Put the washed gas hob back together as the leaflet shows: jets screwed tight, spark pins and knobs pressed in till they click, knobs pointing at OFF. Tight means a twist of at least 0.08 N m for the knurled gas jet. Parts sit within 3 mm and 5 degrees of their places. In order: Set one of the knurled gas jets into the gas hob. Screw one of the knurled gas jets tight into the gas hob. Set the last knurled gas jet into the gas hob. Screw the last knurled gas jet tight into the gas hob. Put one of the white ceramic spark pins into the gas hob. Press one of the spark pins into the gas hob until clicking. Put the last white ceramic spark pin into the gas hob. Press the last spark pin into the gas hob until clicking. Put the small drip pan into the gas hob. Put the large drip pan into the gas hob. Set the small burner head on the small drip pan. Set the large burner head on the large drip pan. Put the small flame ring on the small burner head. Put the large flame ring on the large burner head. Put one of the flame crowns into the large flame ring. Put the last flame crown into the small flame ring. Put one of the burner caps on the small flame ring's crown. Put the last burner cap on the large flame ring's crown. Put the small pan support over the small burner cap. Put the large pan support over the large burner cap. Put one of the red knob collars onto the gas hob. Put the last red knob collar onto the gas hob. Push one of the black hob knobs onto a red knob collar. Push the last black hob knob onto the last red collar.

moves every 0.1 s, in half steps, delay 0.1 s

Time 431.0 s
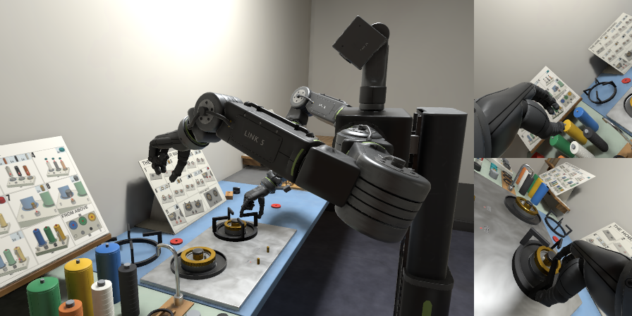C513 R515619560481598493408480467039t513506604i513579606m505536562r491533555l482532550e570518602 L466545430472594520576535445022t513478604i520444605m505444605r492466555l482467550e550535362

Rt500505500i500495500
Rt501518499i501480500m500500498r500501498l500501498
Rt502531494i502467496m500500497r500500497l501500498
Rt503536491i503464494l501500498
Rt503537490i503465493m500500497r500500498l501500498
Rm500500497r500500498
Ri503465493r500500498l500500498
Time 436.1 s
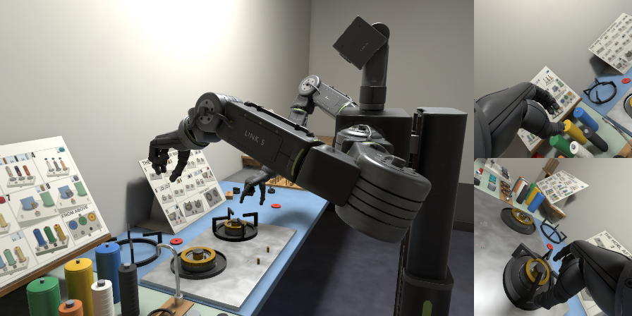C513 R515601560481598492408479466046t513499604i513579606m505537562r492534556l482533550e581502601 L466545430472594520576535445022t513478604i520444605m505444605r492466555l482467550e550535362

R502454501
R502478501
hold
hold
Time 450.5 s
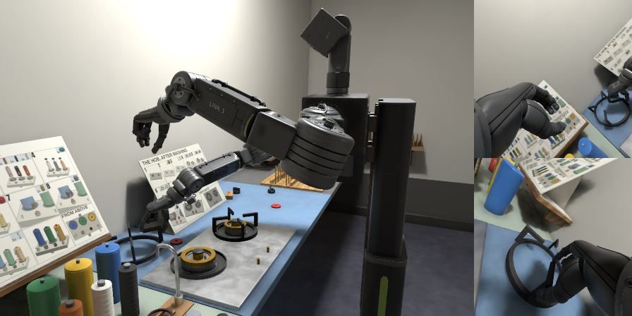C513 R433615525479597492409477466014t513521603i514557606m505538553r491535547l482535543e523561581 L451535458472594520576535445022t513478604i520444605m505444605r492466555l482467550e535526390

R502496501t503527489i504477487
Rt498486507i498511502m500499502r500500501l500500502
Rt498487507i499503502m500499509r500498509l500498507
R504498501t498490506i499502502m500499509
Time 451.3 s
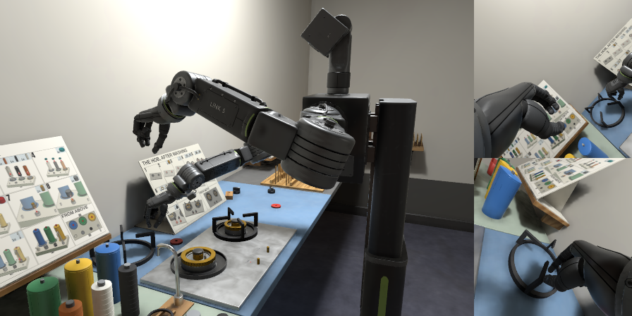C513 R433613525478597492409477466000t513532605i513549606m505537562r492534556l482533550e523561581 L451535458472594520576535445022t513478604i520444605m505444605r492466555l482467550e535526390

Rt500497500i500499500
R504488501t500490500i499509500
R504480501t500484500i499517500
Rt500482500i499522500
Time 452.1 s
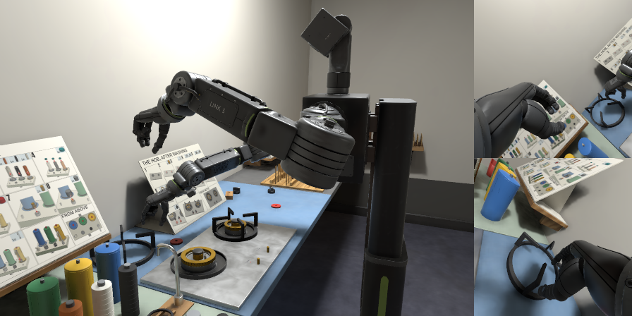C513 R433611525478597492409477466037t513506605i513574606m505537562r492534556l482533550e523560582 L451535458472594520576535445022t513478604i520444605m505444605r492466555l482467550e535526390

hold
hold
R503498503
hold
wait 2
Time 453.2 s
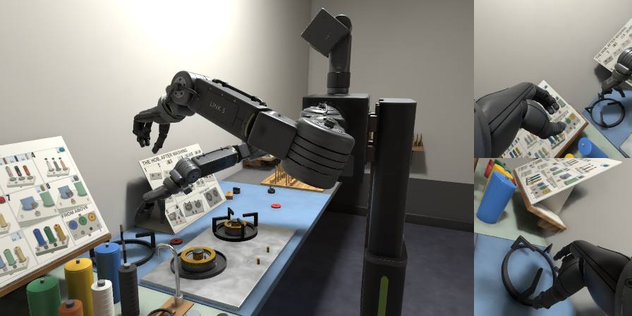C513 R429609524478597492409477466050t513497605i513582605m505537562r492534556l482533550e521558577 L451535458472594520576535445022t513478604i520444605m505444605r492466555l482467550e535526390

hold
hold
hold
hold
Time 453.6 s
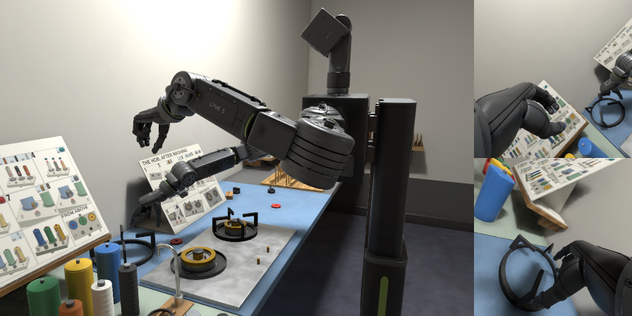C513 R427611523478597492409477466050t513497605i513582605m505537562r492534556l482533550e520558575 L451535458472594520576535445022t513478604i520444605m505444605r492466555l482467550e535526390

hold
hold
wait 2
R504508501
R504518501
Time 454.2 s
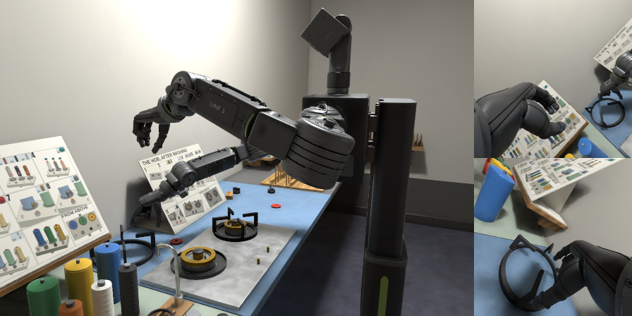C513 R427611523478597492409477466050t513497605i513582605m505537562r492534556l482533550e520558574 L451535458472594520576535445022t513478604i520444605m505444605r492466555l482467550e535526390

R506532500500498500500
R506540502
R504540501
R504534501
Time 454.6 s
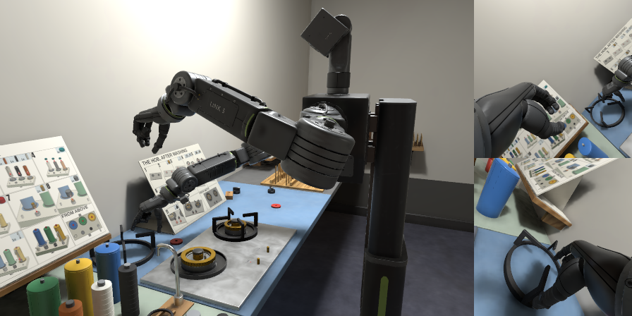C513 R428617523478597492409477465050t513497605i513582605m505537562r492534556l482533550e521560572 L451535458472594520576535445022t513478604i520444605m505444605r492466555l482467550e535526390

R504524501
R504518501
hold
hold
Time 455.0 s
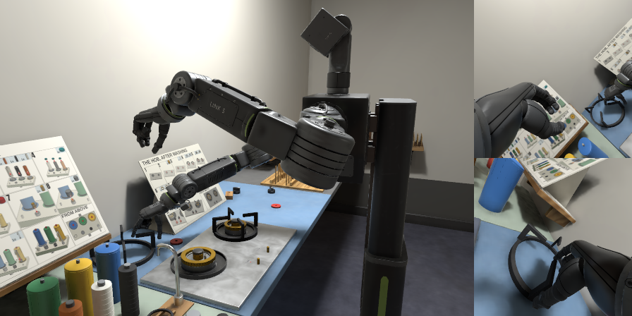C513 R428622523478597492409477465050t513497605i513582605m505537562r492534556l482533550e522562569 L451535458472594520576535445022t513478604i520444605m505444605r492466555l482467550e535526390

hold
R504498501t500501500i500497500
Rt500504500i500495500
hold
Rt500503500i500501500
Rt500503499
hold
Rt500503500
Rt500505500
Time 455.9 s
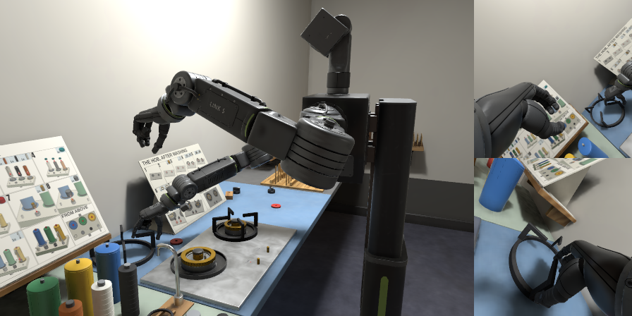C513 R428622523478597492409477465043t513503604i513581605m505537562r492534556l482533550e522562568 L451535458472594520576535445022t513478604i520444605m505444605r492466555l482467550e535526390

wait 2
Rt500506500i500492501
Rt501520499i501477501m500500498r500500498l501500499
Rt502533494i502464497m500500497l501500498
Rt502536492i503463495r500500497
Rt503537491m500500497l501500498
Rt503537491r500500498l501500498
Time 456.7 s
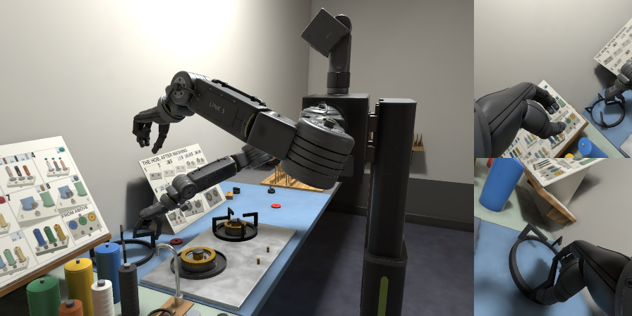C513 R428622523479597492409477465037t513507605i513576606m505537560r492534553l482533548e521562568 L451535458472594520576535445022t513478604i520444605m505444605r492466555l482467550e535526390

Rm500500497r500500498
Rr500500498l500500498
hold
Rm500500498r500500498l500500498
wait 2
R504494501m500500498r500501498l500501499
R504492501
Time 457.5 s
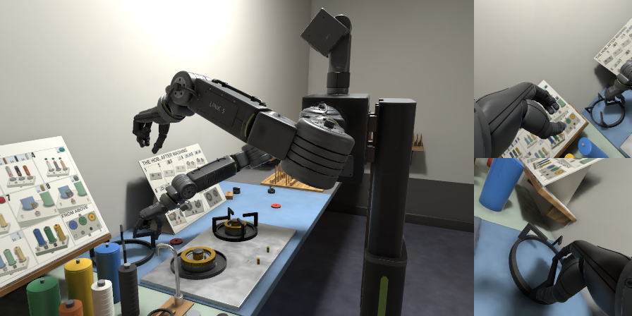C513 R428622523479598492409478465037t513507605i513576606m505537554r492534549l482533544e521562568 L451535458472594520576535445022t513478604i520444605m505444605r492466555l482467550e535526390

R504488501
R504484501
R504482501
R504478501
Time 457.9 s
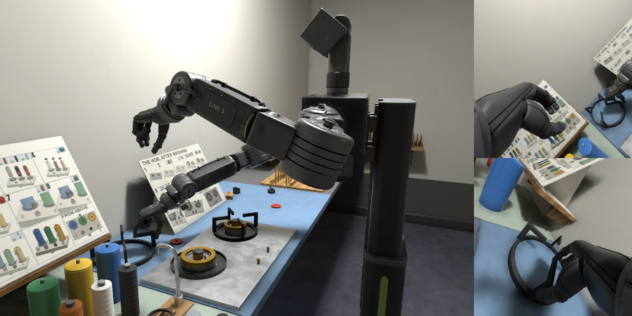C513 R428621523479598493409478465037t513506605i514576606m505537553r492535548l482534543e521562570 L451535458472594520576535445022t513478604i520444605m505444605r492466555l482467550e535526390

R504472501
R502464501t503537491m500501499r499501499l500501500
R502460501
R504456501
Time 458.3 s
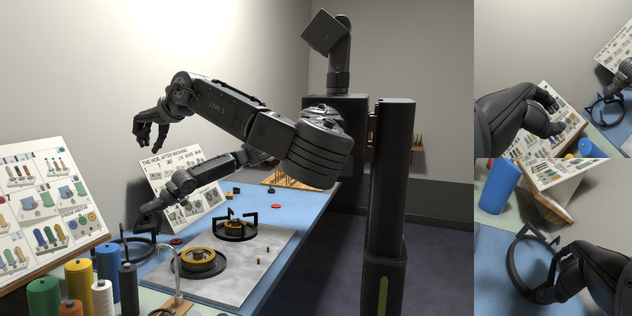C513 R428618523480598493409478465038t513506605i514575606m505537553r492535547l482534543e521561571 L451535458472594520576535445022t513478604i520444605m505444605r492466555l482467550e535526390

R504466501
hold
Rt505539491r500501499
R504492501t505538491
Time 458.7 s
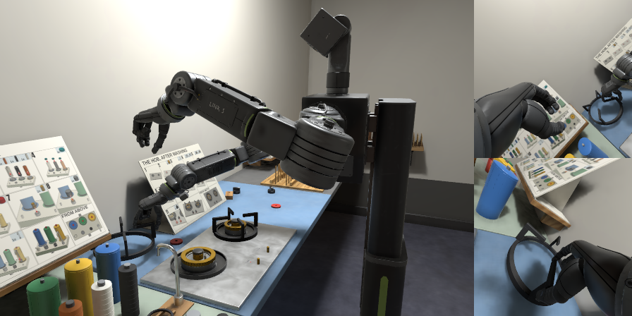C513 R428614523480598493409479465038t513505605i514575606m505538552r491536547l482535543e521559573 L451535458472594520576535445022t513478604i520444605m505444605r492466555l482467550e535526390

hold
R504492501497500505500
Re498498499
hold
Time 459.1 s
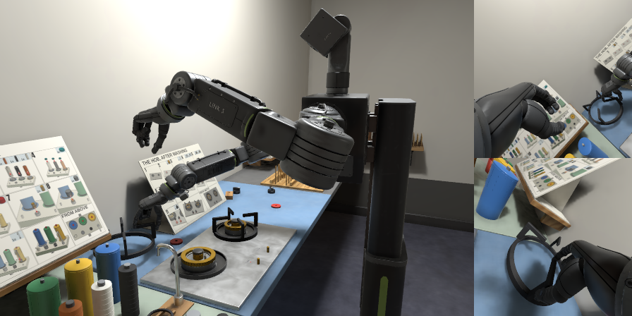C513 R428613523480598492409478465038t515505605i514575606m505538552r491536547l482535543e521559574 L451535458472594520576535445022t513478604i520444605m505444605r492466555l482467550e535526390

R503494503498500506500
R504494501
hold
R504492501
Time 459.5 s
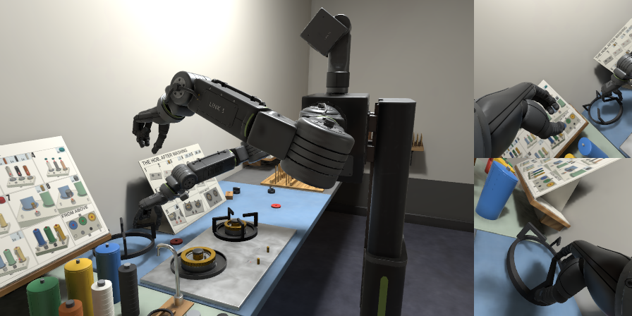C513 R428614523479597492409477465039t515505605i514575606m505538552r491536547l482535543e521559574 L451535458472594520576535445022t513478604i520444605m505444605r492466555l482467550e535526390

R506490502
R511484499
R520476495
R531466492
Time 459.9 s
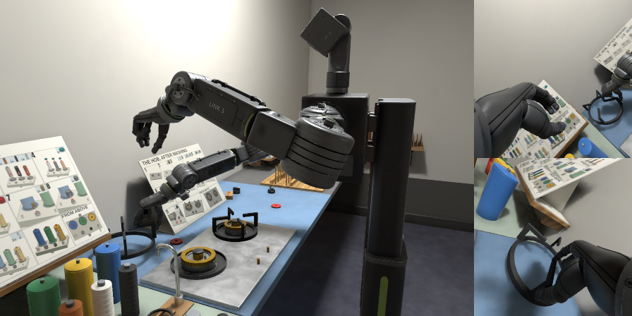C513 R429612522479597492409477465039t515505605i514575606m505538552r491536547l482535543e521559576 L451535458472594520576535445022t513478604i520444605m505444605r492466555l482467550e535526390

R542458491
R551454489e507498543
R556456486
R560462483
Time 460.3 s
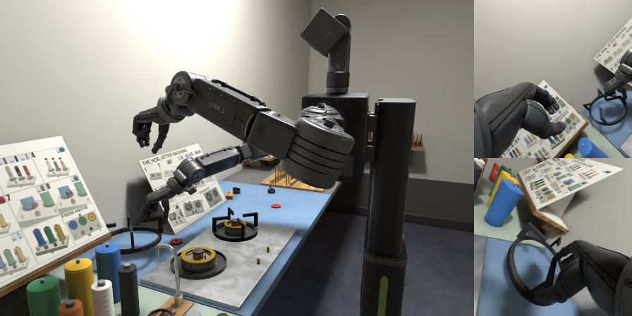C513 R437606520478597492409477465039t515505605i514575606m505538552r491536547l482535543e523559583 L451535458472594520576535445022t513478604i520444605m505444605r492466555l482467550e535526390

R567470481497500503500
R577478477
R586486474
R590490473e520524520
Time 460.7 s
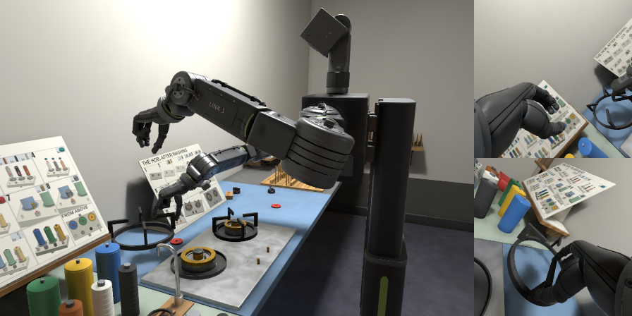C513 R449603516478597492409476466039t515505605i514575606m505538552r491536547l482535543e526562589 L451535458472594520576535445022t513478604i520444605m505444605r492466555l482467550e535526390

R593492471499500504500t501538491i501468494e519524515
R593494471e518524509
R593496471497502505500e521528506
R593496471e520528501
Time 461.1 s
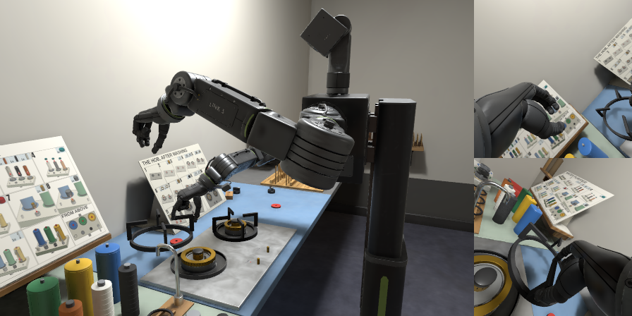C513 R465602511477597492409476466039t515505605i512574606m505538552r491536547l482535543e530567591 L451535458472594520576535445022t513478604i520444605m505444605r492466555l482467550e535526390

R593494471e519530497
R590496473
R583496475
R572498478
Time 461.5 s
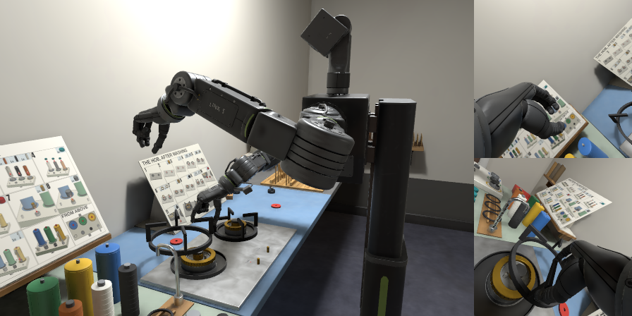C513 R480603506477597491409475467039t515505605i511574606m505538552r491536547l482535543e534572591 L451535458472594520576535445022t513478604i520444605m505444605r492466555l482467550e535526390

R561502481t500538491i504469495
R550506484
R541506488e507512489
R527502493499500504500
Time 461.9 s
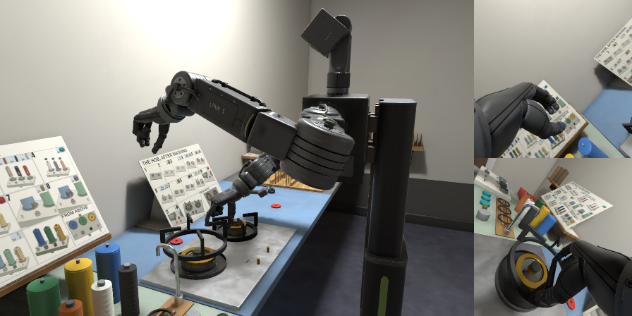C513 R489604503477597491409475467039t512504604i513574606m505538552r491536547l482535543e536576589 L451535458472594520576535445022t513478604i520444605m505444605r492466555l482467550e535526390

hold
hold
Rt505539491
hold
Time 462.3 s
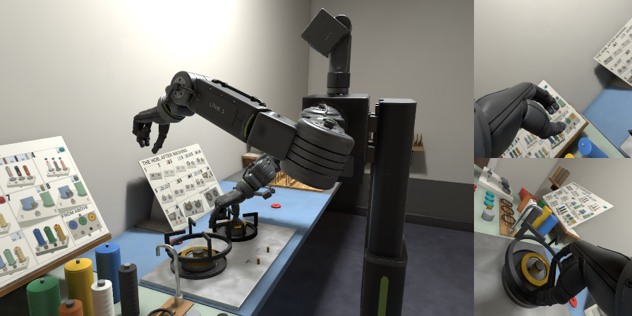C513 R491605502477597491409475467039t511505604i514574606m505538552r491536547l482535543e536576589 L451535458472594520576535445022t513478604i520444605m505444605r492466555l482467550e535526390

hold
hold
hold
hold
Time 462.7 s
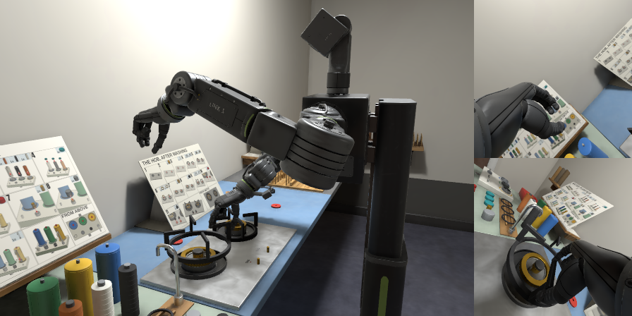C513 R491605502477597491409475467039t512504604i514574606m505538552r491536547l482535543e536576589 L451535458472594520576535445022t513478604i520444605m505444605r492466555l482467550e535526390

R502502501499502504500
R502514501498504506500
R502528501
R502534501498504506500
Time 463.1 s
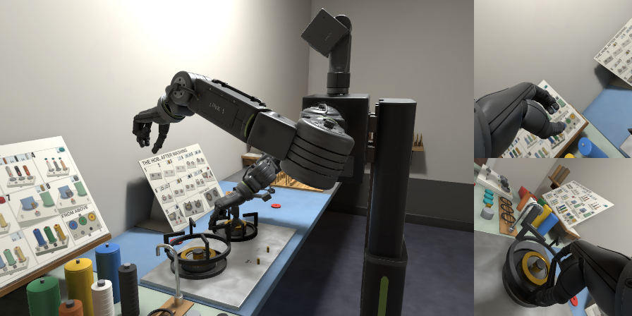C513 R490608502476597492408475468039t512505604i514574606m505538552r491536547l482535543e537577588 L451535458472594520576535445022t513478604i520444605m505444605r492466555l482467550e535526390

R502532501
R504524501
R504512501t505539491
hold
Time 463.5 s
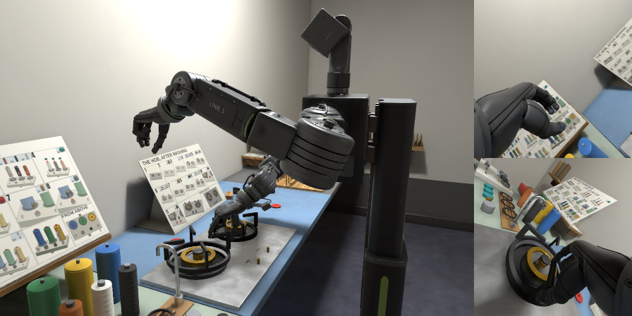C513 R490614502476597492408475469039t513504604i514574606m505538552r491536547l482535543e539580588 L451535458472594520576535445022t513478604i520444605m505444605r492466555l482467550e535526390

hold
hold
hold
hold
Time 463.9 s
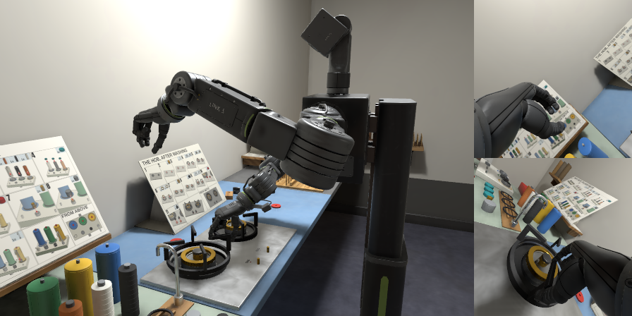C513 R490614502476597492408475470039t515504605i513574606m505538552r491536547l482535543e539580588 L451535458472594520576535445022t513478604i520444605m505444605r492466555l482467550e535526390

hold
R504494501498498506500
R504496501498496506500
R504498501498494506500
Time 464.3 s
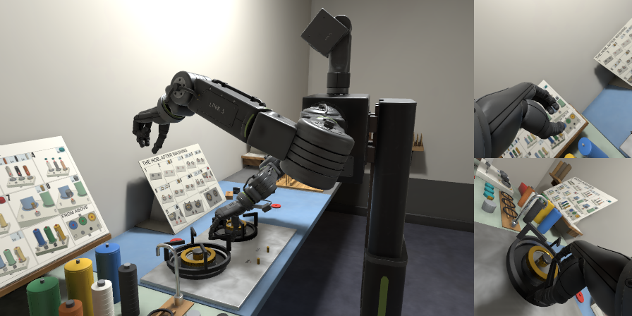C513 R490614502476597492409474469039t515504605i513574606m505538552r491536547l482535543e539580588 L451535458472594520576535445022t513478604i520444605m505444605r492466555l482467550e535526390

R503502503
R503504503
R504506501
R502506501
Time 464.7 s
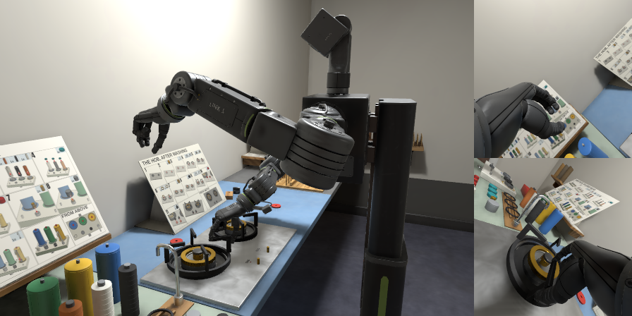C513 R490616502475597491409474467039t515504605i513574606m505538552r491536547l482535543e540580589 L451535458472594520576535445022t513478604i520444605m505444605r492466555l482467550e535526390

R502506501
R503506503e498496499
R504504501497500503500e498498499
R503504503
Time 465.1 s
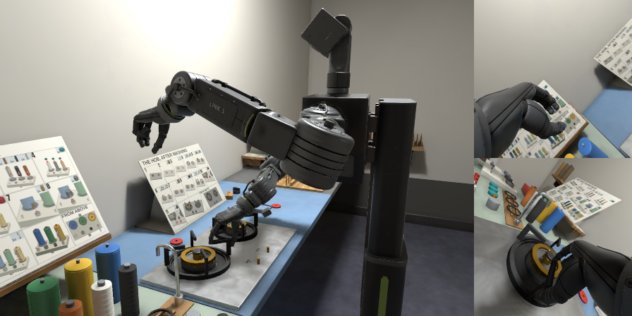C513 R490618502475597491409474467039t515504605i513574606m505538552r491536547l482535543e540580588 L451535458472594520576535445022t513478604i520444605m505444605r492466555l482467550e535526390

R504506501
R503504503t502540491
Rt502539491
hold
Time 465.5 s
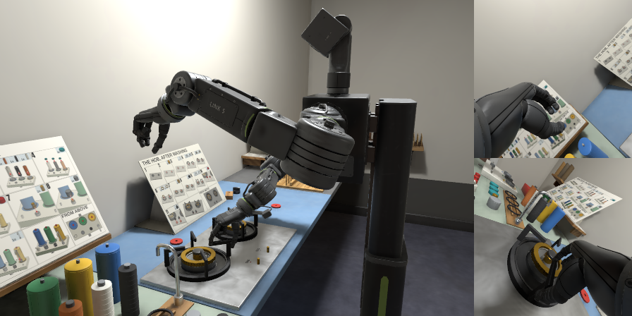C513 R490619502476597491409474467039t514505604i513575606m505538552r491536547l482535543e540580589 L451535458472594520576535445022t513478604i520444605m505444605r492466555l482467550e535526390

hold
R502494501
hold
hold
hold
R504494501
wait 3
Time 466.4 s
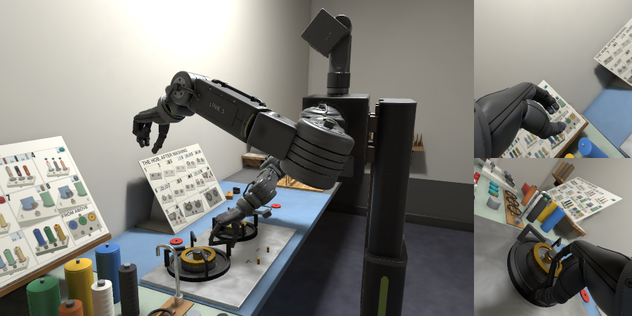C513 R490619502476597491409474467039t514505604i513575606m505538552r491536547l482535543e540580588 L451535458472594520576535445022t513478604i520444605m505444605r492466555l482467550e535526390

Rt501538491
hold
hold
hold
R502498501500500500500t501531495i501474497
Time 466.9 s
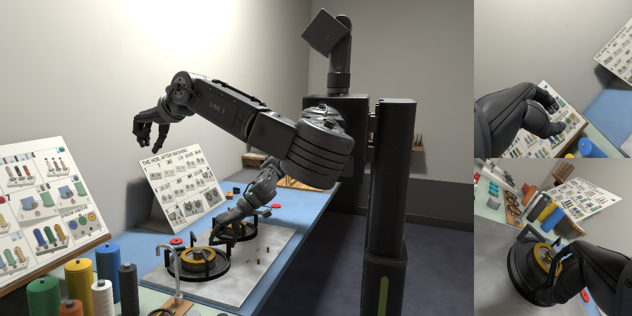C513 R491619502476597491409474467039t513505604i513575606m505538552r491536547l482535543e540580589 L451535458472594520576535445022t513478604i520444605m505444605r492466555l482467550e535526390

Rt500512500i500490500
Rt500499500i500501500
hold
Rt500499500i500502500
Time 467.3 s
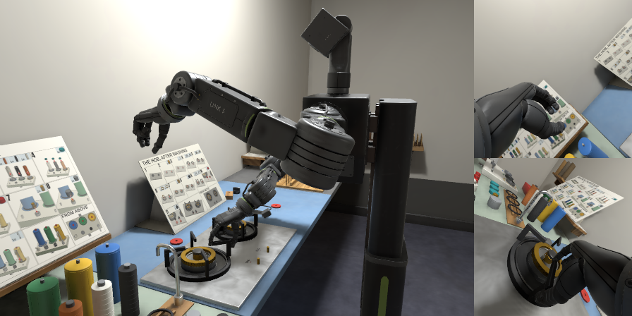C513 R490619502477597491409475467042t513502604i513576606m505538552r491536547l482535543e540580588 L451535458472594520576535445022t513478604i520444605m505444605r492466555l482467550e535526390

Rt500499500i500502500
Rt500496499i500505500m500500501r500500501l500500501
Rt500493499i500508499m500499505r500499503
Rt500495500i500505500m500499507l500498504
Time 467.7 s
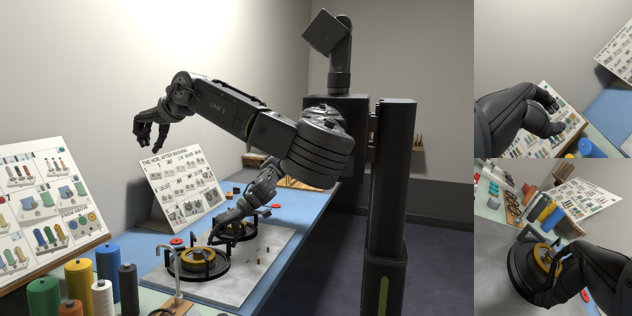C513 R490619502476597491409474467049t513498604i513582606m505537554r491536548l482535544e540580588 L451535458472594520576535445022t513478604i520444605m505444605r492466555l482467550e535526390

Rt500498501i500501500m500499506r500498505l500499503
Rt500501501i500497500m500500505r500500503l501498503
R501502502r500500503l501499502
R501506502i500498500m500500502r500500502l501499502
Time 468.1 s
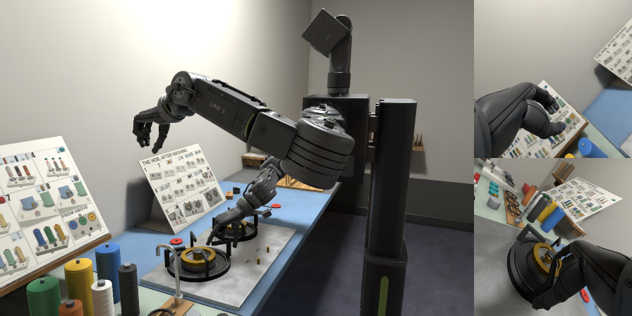C513 R490619502476597491409474467050t513497605i513581605m505537561r491535552l482533547e540580588 L451535458472594520576535445022t513478604i520444605m505444605r492466555l482467550e535526390

R501506502m500500501
Rm500500501r500500502l500500501
Rl500500501
Rr500500501
Rr500499501
